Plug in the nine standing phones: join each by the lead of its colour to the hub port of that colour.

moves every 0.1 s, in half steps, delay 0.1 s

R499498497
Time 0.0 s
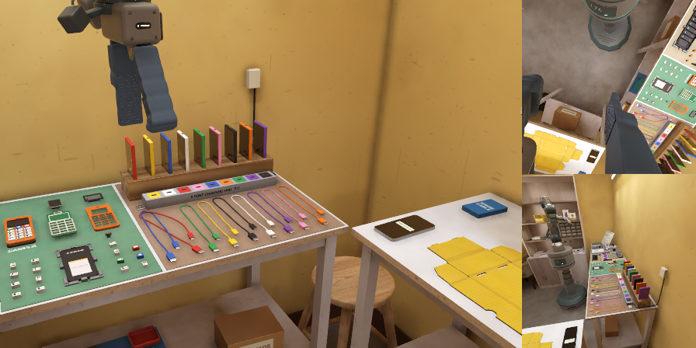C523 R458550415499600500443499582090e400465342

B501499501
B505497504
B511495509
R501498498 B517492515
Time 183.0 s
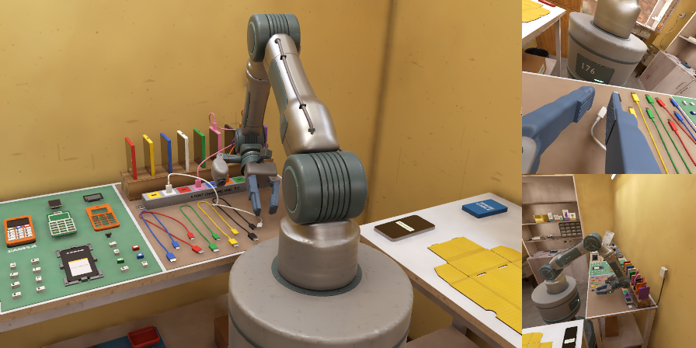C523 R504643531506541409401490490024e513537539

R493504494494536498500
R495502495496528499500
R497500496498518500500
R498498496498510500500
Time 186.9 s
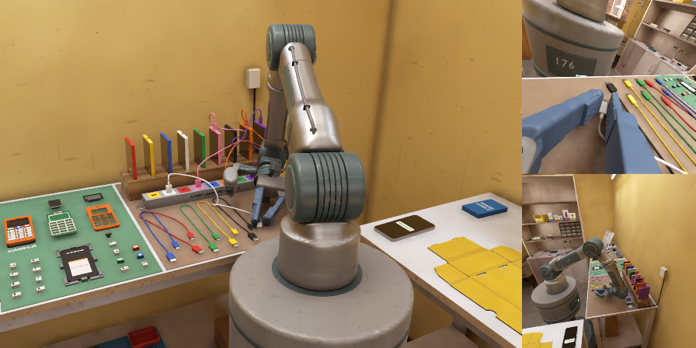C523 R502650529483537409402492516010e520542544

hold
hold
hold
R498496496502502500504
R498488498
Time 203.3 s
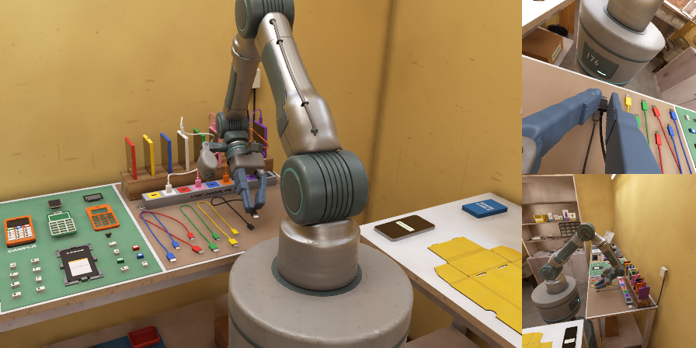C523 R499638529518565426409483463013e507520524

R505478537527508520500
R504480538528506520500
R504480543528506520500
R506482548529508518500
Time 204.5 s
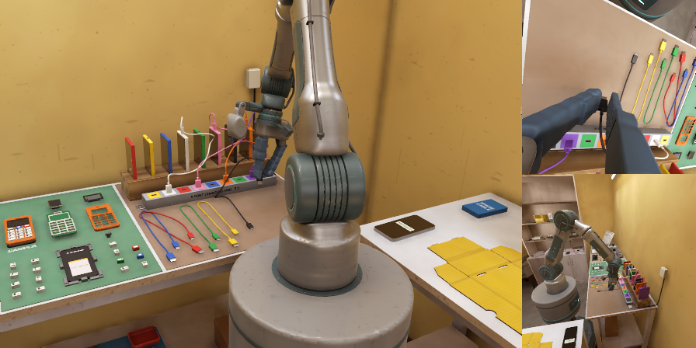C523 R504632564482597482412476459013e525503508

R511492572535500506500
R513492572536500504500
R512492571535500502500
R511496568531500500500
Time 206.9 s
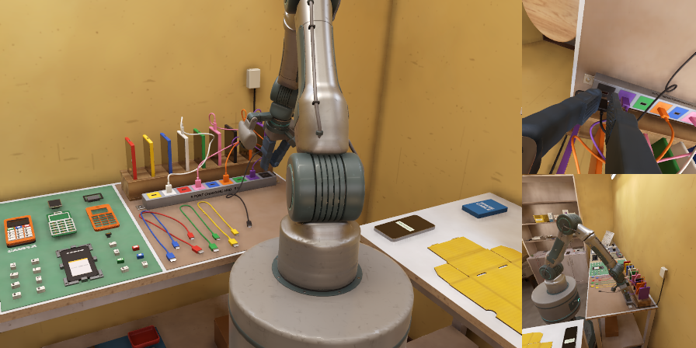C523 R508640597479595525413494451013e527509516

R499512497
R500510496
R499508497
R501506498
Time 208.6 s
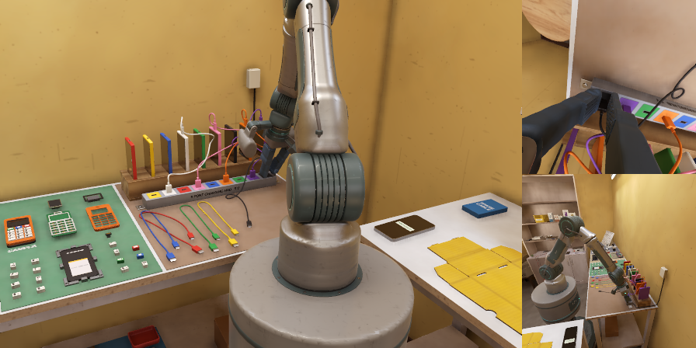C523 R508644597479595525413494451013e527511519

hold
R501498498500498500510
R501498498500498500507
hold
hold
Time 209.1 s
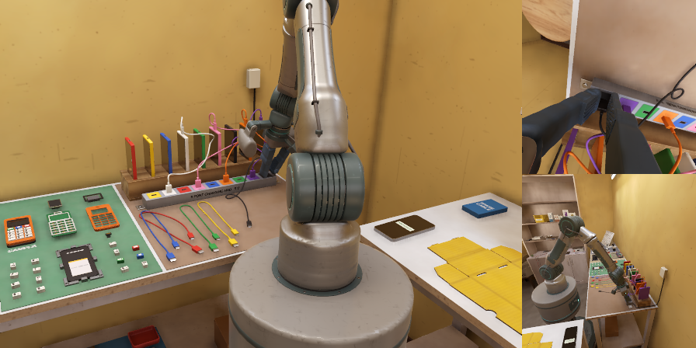C523 R508644597479595525414494450024e527511519

R503494490
R509486480
R513476468
R516472463
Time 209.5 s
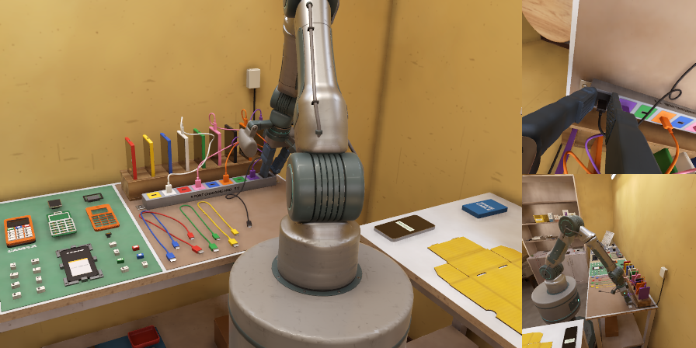C523 R509643594479595525414494450021e528508516

R513476468
hold
hold
hold
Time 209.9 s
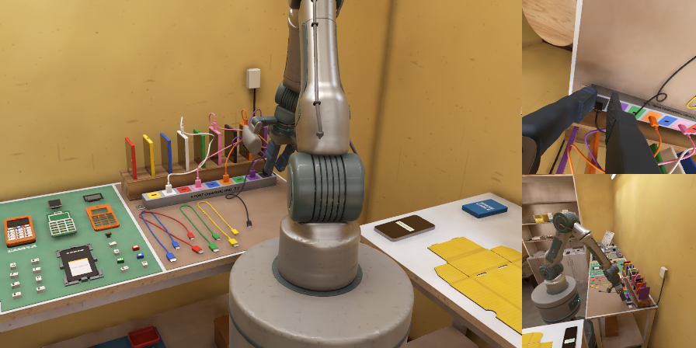C523 R511639590479595525414494450021e528506512

hold
R499496490496502502503
R495496484491502504500
R493496471485504506500
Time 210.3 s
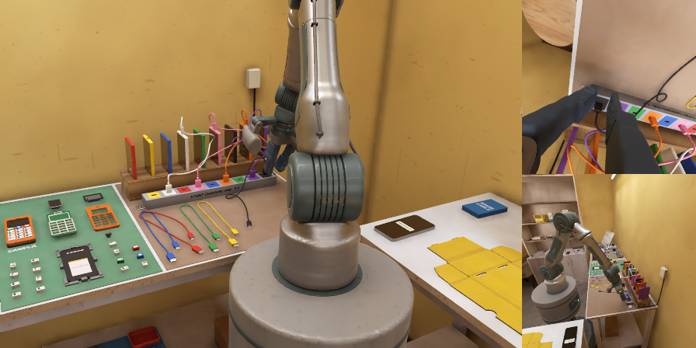C523 R511640589478595523413492451021e529506512

R487498461480504507500
R485498451474506507500
R485496450471506508500
R485496448471506506500
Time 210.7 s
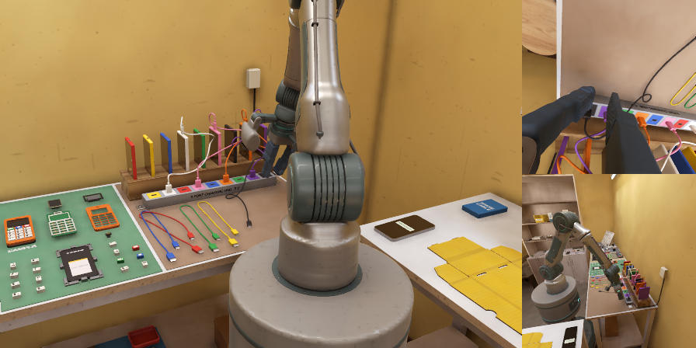C523 R509639581475596510412482456024e529506512

R485496447469504506500
R484496447468504503500
R485496448467504501500
R486496446468504500500
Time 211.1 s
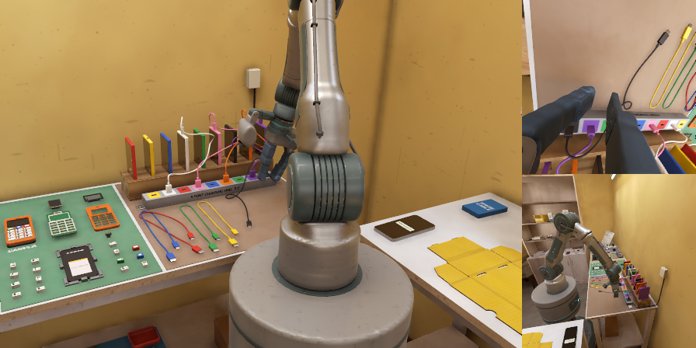C523 R505639571471595490412470464024e528507513

R485498446466502499500
R487496447467502497500
R486496447465500495500
R486494447466500493500
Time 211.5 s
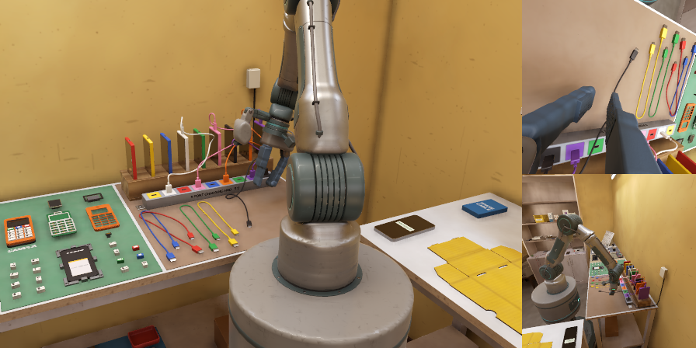C523 R503638560472591469411464473024e526510517

R486494447465500490500
R487494447463498490500
R487494447464496488500
R487494447465496486500
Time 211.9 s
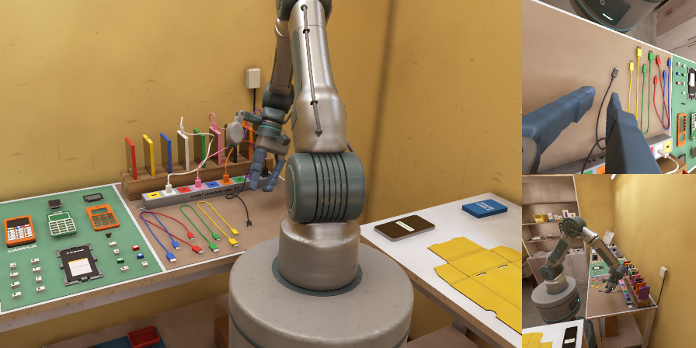C523 R500638550479582447408464482024e522514522

R487494447464496483500
R491494450464494483500
R492498453465494481500
R493504460467494481500
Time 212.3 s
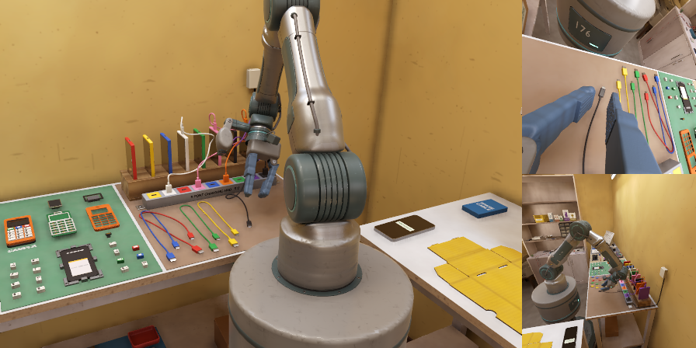C523 R497637540490569428405472486024e516521527

R495510467469494482500
R497516477471494481500
R499520482473494481500
R501522483475494482500
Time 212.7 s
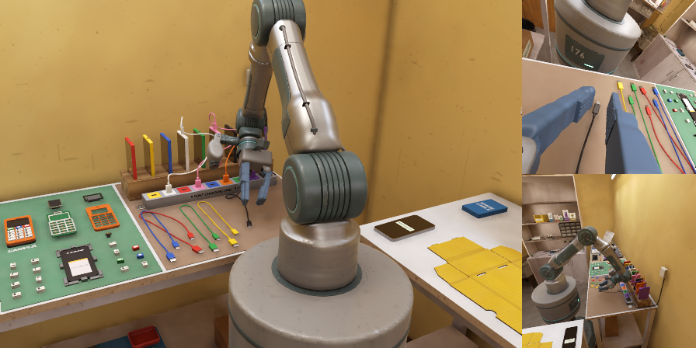C523 R496639534502552415402482487024e510531535

R500520485477494483500
R499514487484496487500
R499510491489498491500
hold
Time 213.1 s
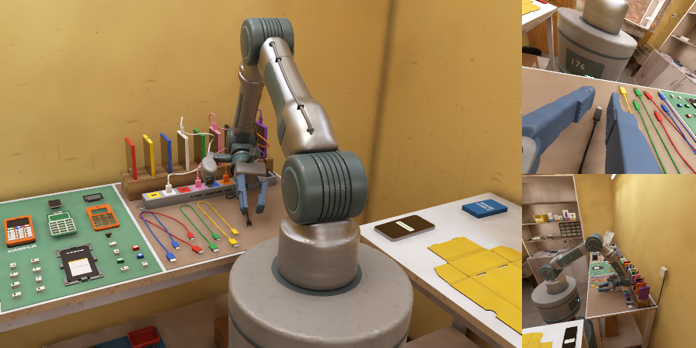C523 R496643532510539408401491486024e506541540

hold
hold
hold
R501512496500506500495
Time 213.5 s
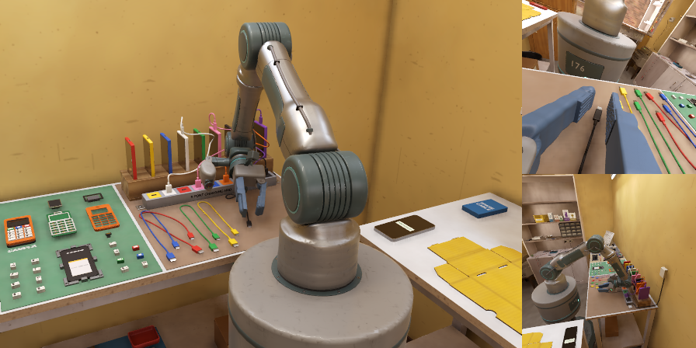C523 R496644532510537408401491486024e505541540

R501524496500510500500
R501526496500510500500
R501520498
R501514498
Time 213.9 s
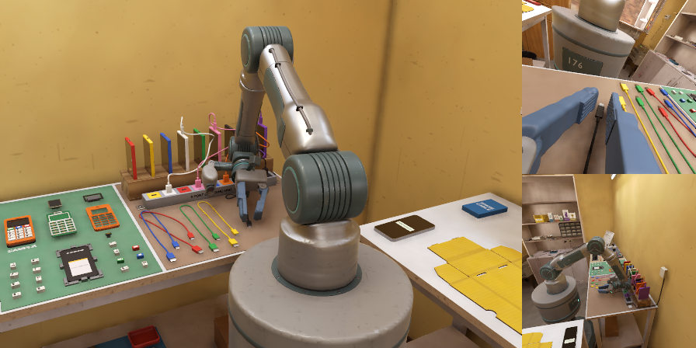C523 R496648531505537407401492491019e507545542

R501512498
hold
hold
R501502498502500501491
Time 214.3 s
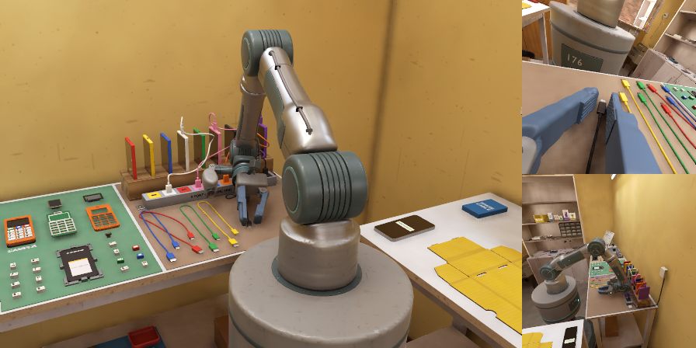C523 R496650531505537407401492491018e507546543

hold
hold
hold
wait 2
R501496498500500500497
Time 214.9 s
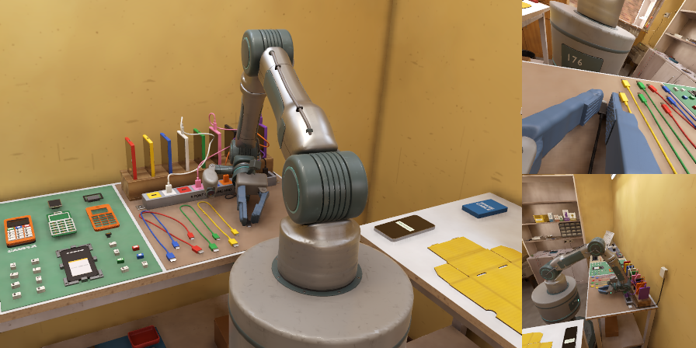C523 R496650531505537407401492491011e507546543

R500488500501500502497
R499472502503498505497
R498462508505498510500
R494458517509494518500
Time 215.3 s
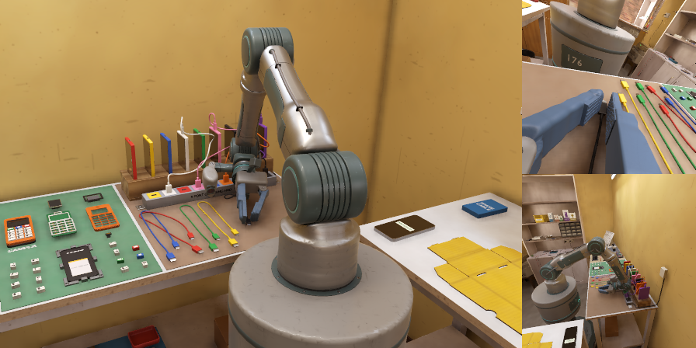C523 R496647532505538408401490490011e507542541

R492460527512492526500
R492460533515490531500
R491462536517490532500
R489464538517488533500
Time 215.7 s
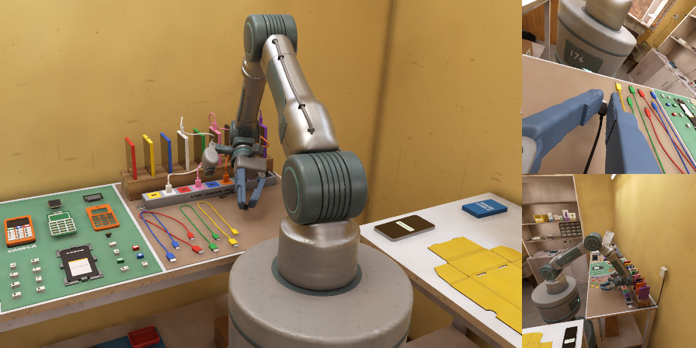C523 R494639538502547412405473483011e509534536

R488464539517486533500
R489464538518484534500
R490464537518484533500
R489462538519484532500
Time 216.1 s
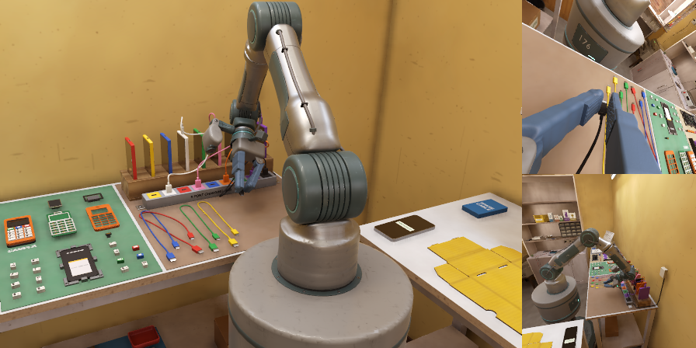C523 R491632546498558419416455470011e511528532

R489464539519484531500
R490462539520482530500
R489464538519480528500
R489464537520480528500
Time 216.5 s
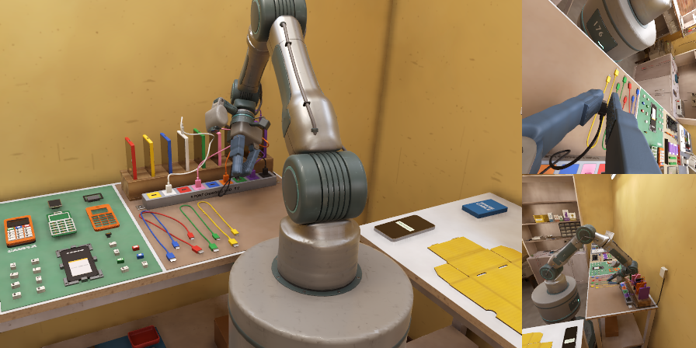C523 R489625554494568427432443453011e512523528

R489464538518480529500
R491462540519480528500
R491464542520478528500
R492466542520478526500
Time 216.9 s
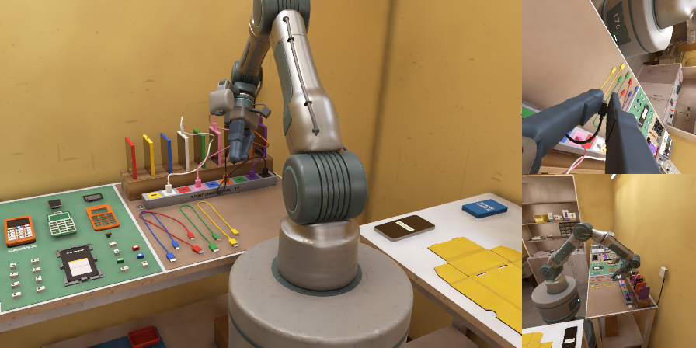C523 R487618563490575435452439437011e514519526

R494470545521478526500
R497472549522478526500
R499474554522478524500
R499474553522476522500
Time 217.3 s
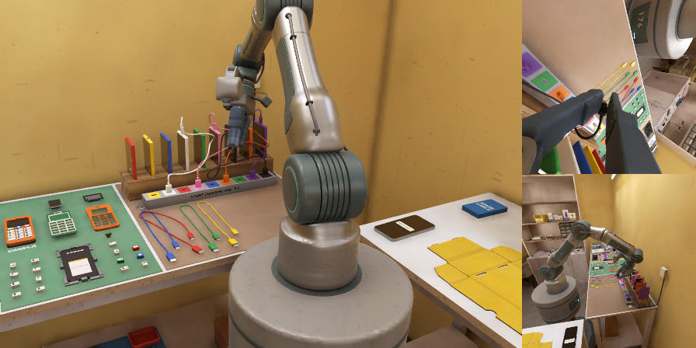C523 R485612573485582445474443422011e515518525

R497474553521476523500
R496474552522474523500
R498474553523474522500
R499474553523474519500
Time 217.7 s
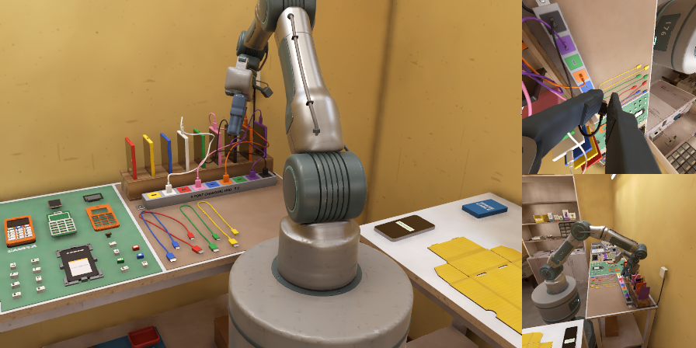C523 R485608584480587455497453412011e517519526

R499474552524474518500
R498474554525474519500
R497474554524474519500
R500478552523472516500
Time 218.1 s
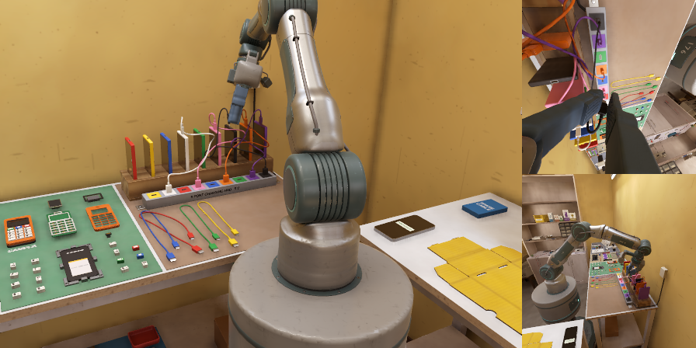C523 R484603595476590465520469407011e518520528

R499486550522472513500
R500500549521472515500
R499514548519472514500
R499524544515474512500
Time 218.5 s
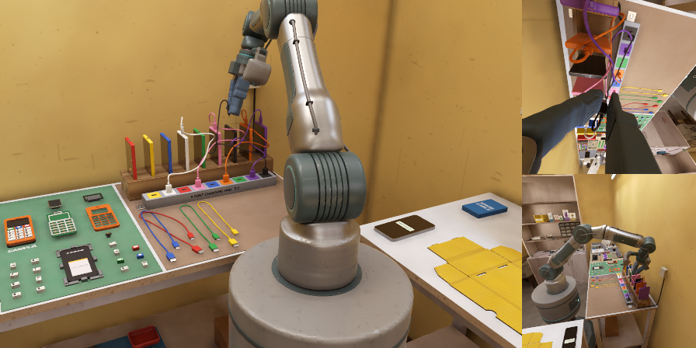C523 R484601606472592474541486410011e518525532

R499528539513476510500
R500522527510482507500
R502512517507488504500
hold
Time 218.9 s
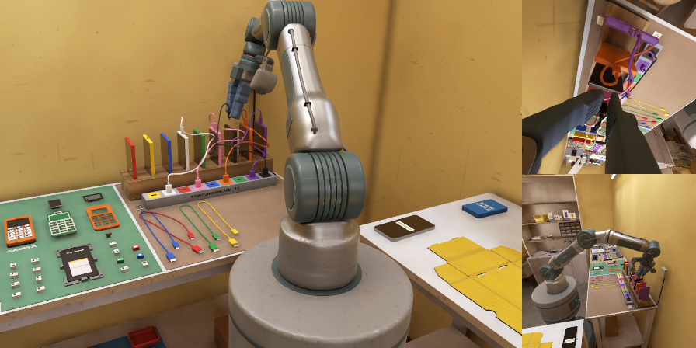C523 R484607614470593476555496416011e518531536

R500500500502498501500
R499498497502500501500
hold
hold
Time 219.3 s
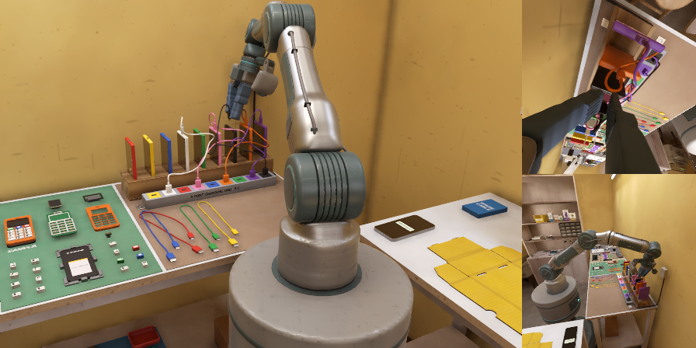C523 R483607614470593477556498417011e518531536

R506508494503502499495
R508516491506504499500
R508518491
R503514495
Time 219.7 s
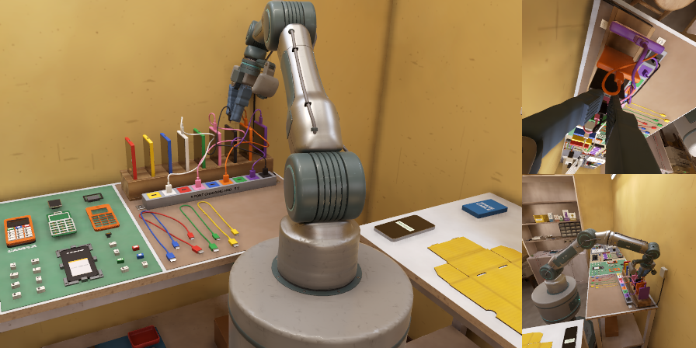C523 R484610614470593480555499416010e519528534

R501512498
R501510498
R502506497
R502506497
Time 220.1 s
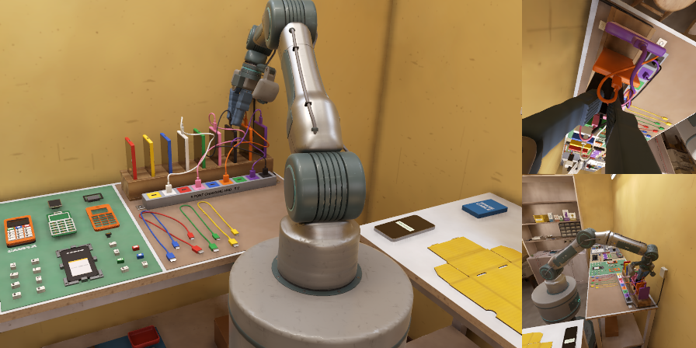C523 R485612614470593480555500416010e519529535

hold
hold
hold
R498508496502500497500
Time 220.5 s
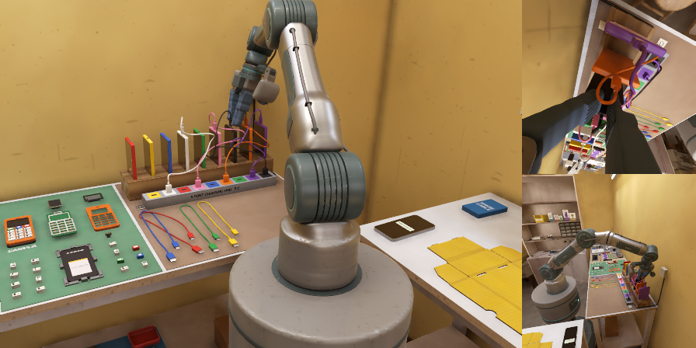C523 R485612614470593480555500416010e519529535

R496512495503500495500
R496518495
R501522496501500496500
R501522496
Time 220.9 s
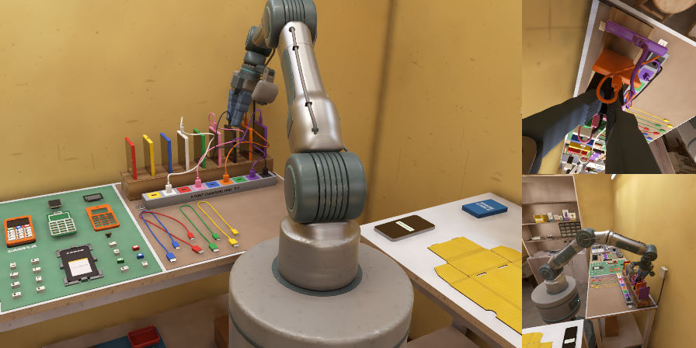C523 R484613613471594482554500416010e518528534

hold
R501506496497498501500
R502498497496500502500
R502496497
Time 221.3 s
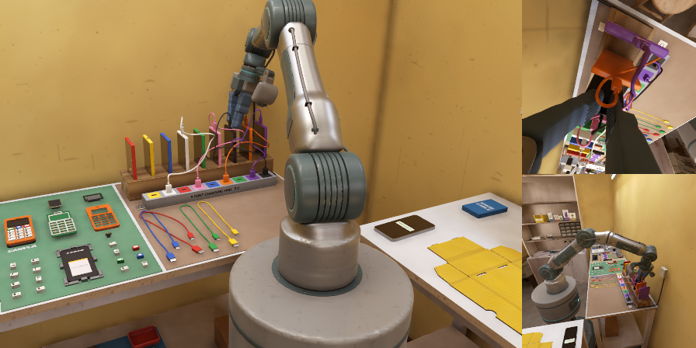C523 R485614614471594481555500416010e519529535

hold
hold
hold
hold
